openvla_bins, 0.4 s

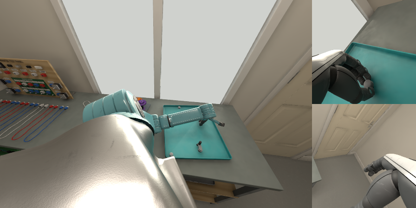R 408 95 1, 0 75 66, 95 -21 24, 96, tips 15 -12 123, 21 106 124, 4 106 125. L 302 126 698, 0 75 66, -41 60 -69, 15, tips 15 -33 124, 24 -63 125, 7 -62 125. Base. Head 71 42. Camera 577, 0 -75 -66

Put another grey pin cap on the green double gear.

128 128 128 128 128 128 255 128 128 128 128 128 128 128 128 128 128 128 128 128 128 128 0 129 123 126 128 131 127 128 131 126 128 128 128 128 128
